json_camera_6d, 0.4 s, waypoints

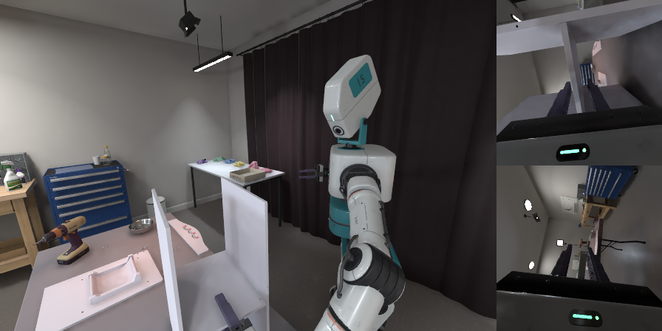R 412 68 1603, -99 6 -10, 4 97 22, 36. L -77 396 582, -50 -18 85, 3 98 22, 40. Base. Camera 703, -3 -98 -22
{"right": {"position": [0.412, 0.068, 1.603], "rotation": [-0.116, -0.214, 0.970, 0.037, 0.975, 0.220], "gripper": 0.036}, "left": {"position": [-0.077, 0.396, 0.582], "rotation": [0.867, -0.132, 0.480, 0.027, 0.975, 0.219], "gripper": 0.040}, "base": [0.000, 0.000, 0.000]}

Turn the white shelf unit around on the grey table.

{"right": {"position": [0.413, 0.068, 1.603], "rotation": [-0.116, -0.214, 0.970, 0.037, 0.975, 0.220], "gripper": 0.036}, "left": {"position": [-0.100, 0.388, 0.623], "rotation": [0.867, -0.133, 0.481, 0.030, 0.976, 0.217], "gripper": 0.040}, "base": [0.000, 0.000, 0.000]}
